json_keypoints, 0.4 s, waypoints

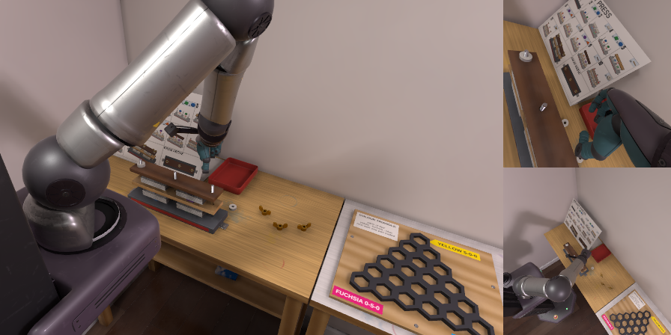R 491 26 147, 0 0 -100, 80 60 0, 23, tips 16 20 107, 17 73 107, 6 44 74, -10 40 66, -22 39 60. Base. Camera -204 -398 700, 77 30 -56, 41 -91 8
{"arm": {"points": [490.9, 26.7, 266.8, 473.4, 13.5, 146.9, 507.7, 39.3, 146.8], "thumb": [16.5, 20.3, 106.6], "index": [16.6, 72.9, 107.4], "middle": [6.3, 43.7, 74.1], "ring": [-10.0, 40.2, 65.7], "little": [-21.7, 38.8, 59.6]}, "base": [0.0, 0.0, 0.000]}

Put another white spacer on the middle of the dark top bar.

{"arm": {"points": [518.3, -64.8, 218.4, 505.2, -80.3, 98.2, 532.8, -47.5, 98.6], "thumb": [17.0, 20.2, 106.0], "index": [16.6, 73.0, 107.4], "middle": [6.3, 43.7, 74.2], "ring": [-10.0, 40.2, 65.4], "little": [-21.5, 38.7, 59.5]}, "base": [-0.1, 0.1, 0.000]}
